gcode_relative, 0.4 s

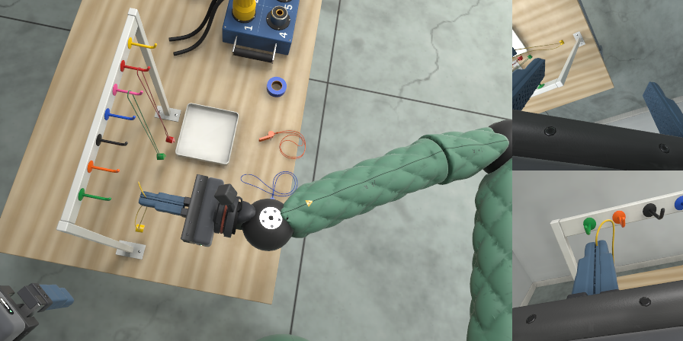R 720 -148 1260, 82 58 -1, 58 -82 1, 0. L 640 48 1462, 0 0 -100, 0 100 0, 110. Camera 528 -153 1926, 15 -24 -96, -69 -72 7

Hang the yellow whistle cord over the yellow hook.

T1 G91 G1 X31.6 Y-68.4 Z-4.4 A0.0 B0.0 C0.0 S1.0
T2 G91 G1 X-0.2 Y-0.5 Z0.1
